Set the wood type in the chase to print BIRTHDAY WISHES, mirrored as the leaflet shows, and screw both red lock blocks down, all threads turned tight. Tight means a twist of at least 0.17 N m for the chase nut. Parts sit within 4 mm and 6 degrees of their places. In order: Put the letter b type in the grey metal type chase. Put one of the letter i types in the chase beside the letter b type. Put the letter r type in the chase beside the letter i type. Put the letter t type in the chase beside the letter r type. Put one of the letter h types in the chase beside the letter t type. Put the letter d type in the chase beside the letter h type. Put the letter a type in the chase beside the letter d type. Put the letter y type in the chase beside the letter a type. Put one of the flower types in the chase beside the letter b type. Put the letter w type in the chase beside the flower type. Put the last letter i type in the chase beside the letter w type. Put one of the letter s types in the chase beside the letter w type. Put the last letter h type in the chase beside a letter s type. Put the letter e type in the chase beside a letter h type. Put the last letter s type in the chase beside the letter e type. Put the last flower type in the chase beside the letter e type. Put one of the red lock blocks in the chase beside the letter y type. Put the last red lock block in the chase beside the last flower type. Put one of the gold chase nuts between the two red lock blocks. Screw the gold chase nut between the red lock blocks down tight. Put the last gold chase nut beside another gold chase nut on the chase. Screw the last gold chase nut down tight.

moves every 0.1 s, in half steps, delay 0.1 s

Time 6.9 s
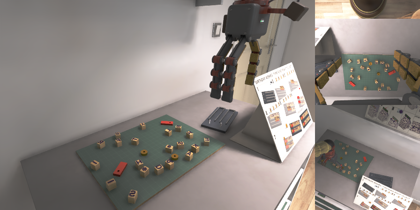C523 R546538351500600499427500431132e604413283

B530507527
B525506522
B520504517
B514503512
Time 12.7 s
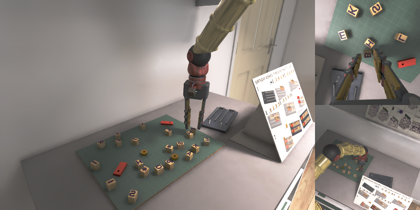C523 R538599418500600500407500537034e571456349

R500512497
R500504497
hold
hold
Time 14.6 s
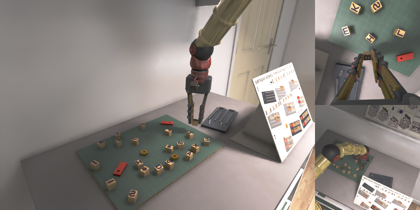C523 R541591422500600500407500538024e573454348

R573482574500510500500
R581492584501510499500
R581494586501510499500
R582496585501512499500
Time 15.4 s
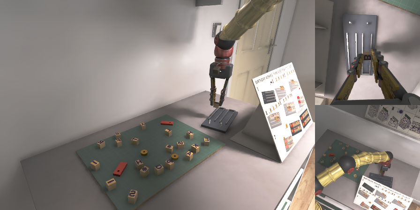C523 R574588458499600499414500552024e590468365

R563508564503510497500
R544506544503506497500
R525504523503504500500
R510500507503502500500
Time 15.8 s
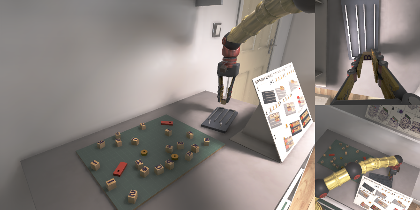C523 R586591471500600499417500556024e596481373

R503496500
hold
hold
R493508502
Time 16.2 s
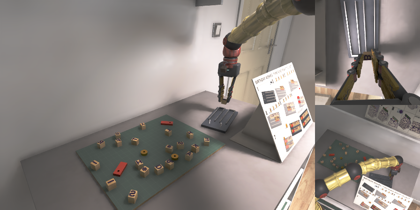C523 R587591472500600500418500557024e597483373

R488516507
R490520505
R494516500
R498514496
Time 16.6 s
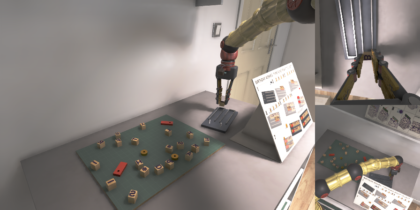C523 R585594473500600500418500557024e596488375

R501514496
R501516496
R501516499
R501510499
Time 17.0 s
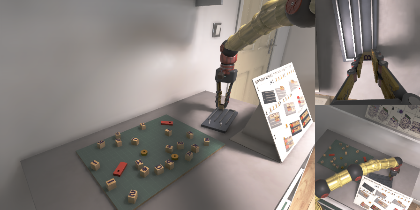C523 R585599473500600500418500557024e596490376

R504504498
hold
hold
R500496497500500500510
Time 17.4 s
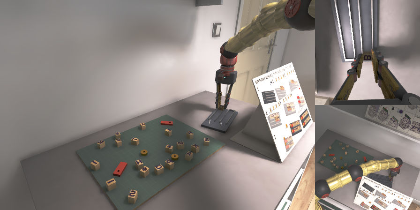C523 R585601474500600500418500557024e596492376

hold
hold
hold
hold
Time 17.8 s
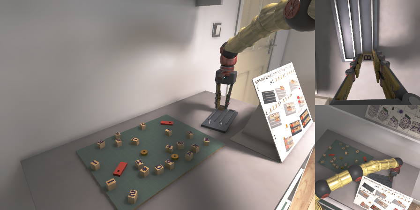C523 R585601474500600500418500557033e596492376

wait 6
R501494496
hold
hold
R500496494
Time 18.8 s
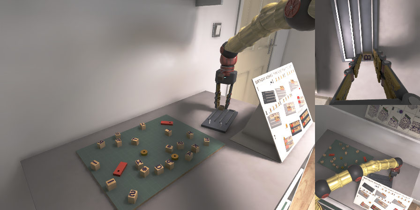C523 R586600474500600500418500557034e596492376

hold
R501488496
R501480496
R497472494
R491470489
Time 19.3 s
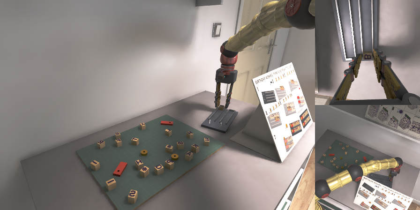C523 R586599474500600500418500557034e596490376

R475472477
R456478462
R432486444
R414492431
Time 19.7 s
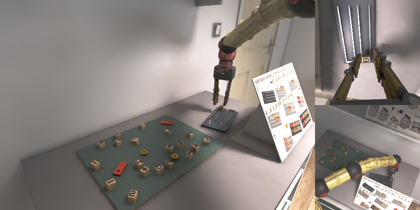C523 R580594469500600500418500557034e593483373

R403494423
R401496418
R401496418
R402496420
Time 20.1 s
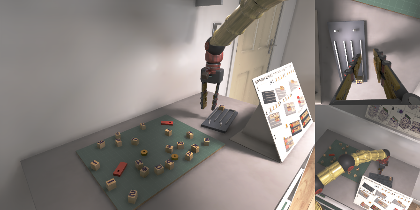C523 R563594456500600500418500557034e583471365

R401494421
R400496420
R400496420
R400496420
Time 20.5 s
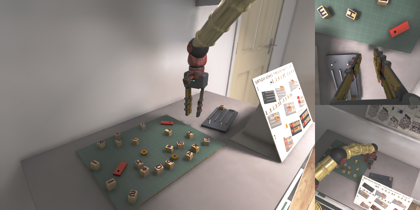C523 R538594437500600500418500557034e572464356

R401496421
R401496421
R401496418
R401496418
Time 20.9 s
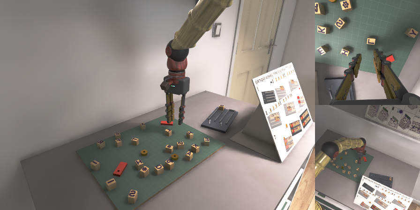C523 R519594422501600500418500557034e560461347

R400496420
R400496420500502503500
R401496421
R402496420
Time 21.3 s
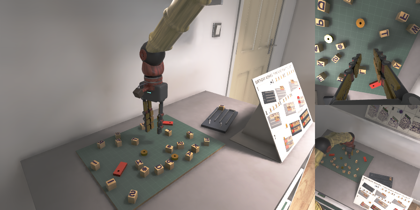C523 R497594405501600500418500557034e549460338

R402496420
R401496421
R401496421
R405498423
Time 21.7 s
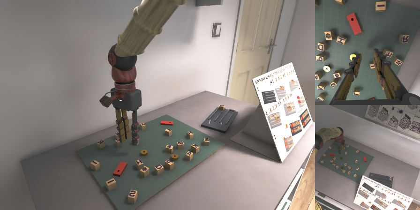C523 R473593386500600501418500558034e538462329

R414496431
R426498442
R449498458
R471498476
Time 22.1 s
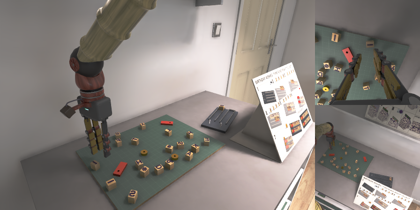C523 R455594372501600501418500558034e528467321

R490496490
R500496497
hold
hold
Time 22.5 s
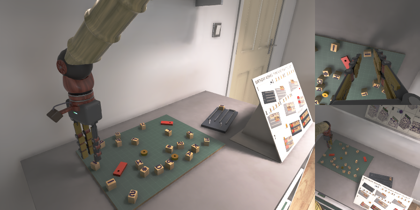C523 R449594367500600500418500558034e525468320

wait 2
R504496501
R504498504
hold
R504496501
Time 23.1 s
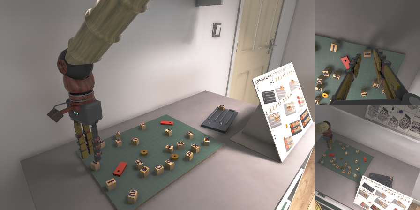C523 R449594368500600500418500558034e526468320

hold
hold
R503506500
R503518500
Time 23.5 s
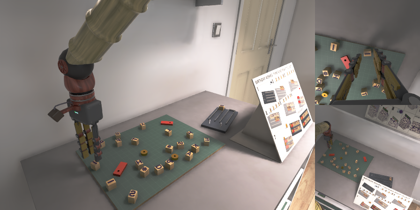C523 R449594368500600500418500558034e526468320

R506528500
R503528500
R503522500
R503514500
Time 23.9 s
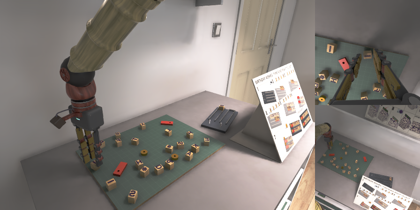C523 R450600368500600500418500558034e524471321

R503504500
hold
R504496498500498500487
hold
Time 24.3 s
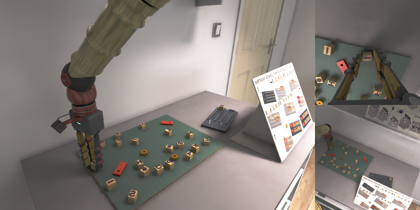C523 R450602368500600500418500558034e524473321

R503496500500500500500
hold
hold
hold
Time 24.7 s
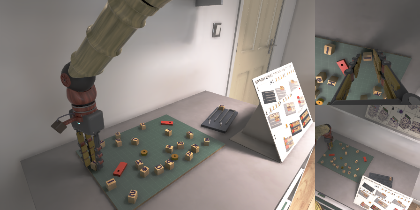C523 R450602368500600500418500557034e524473321

hold
hold
hold
R503496500500500500496
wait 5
R503488500
R503476500
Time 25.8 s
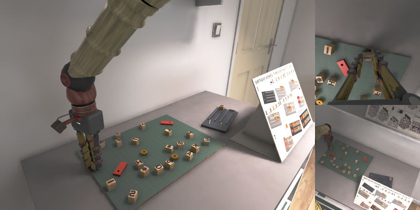C523 R450602368500600500418500557024e524473321

R504462501
R510456504
R526458516
R542462531
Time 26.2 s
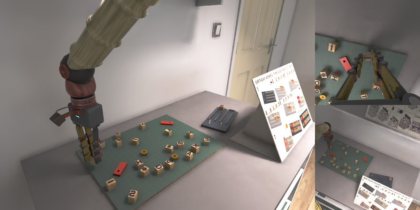C523 R450596368500600500418500557024e526469320

R565476550
R583488564
R596496570
R600496574
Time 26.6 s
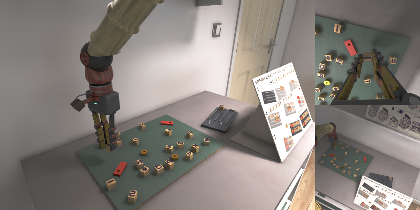C523 R460591376500600500418500557024e533463325

R600494574
R602496573
R600496574
R600496574
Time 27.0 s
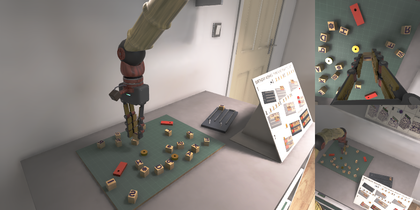C523 R484591394500600500418500557024e544459333

R600496574
R600498574
R600496574
R600496574
